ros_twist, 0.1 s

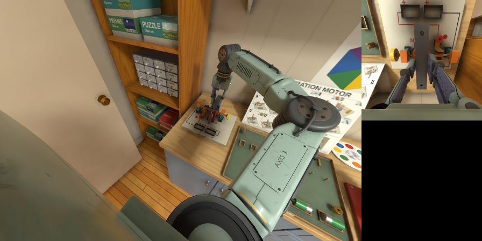R 803 155 146, 0 0 -100, 0 100 0, 27. Base. Camera 225 42 562, 59 36 -72, 52 -85 0

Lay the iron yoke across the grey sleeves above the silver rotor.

twist: {linear: {x: 0.003, y: -0.004, z: -0.010}, angular: {x: 0.00, y: 0.00, z: 0.00}}
gripper: {position: 0.016}
cmd_vel: {linear: {x: 0.000, y: 0.000}, angular: {z: 0.00}}
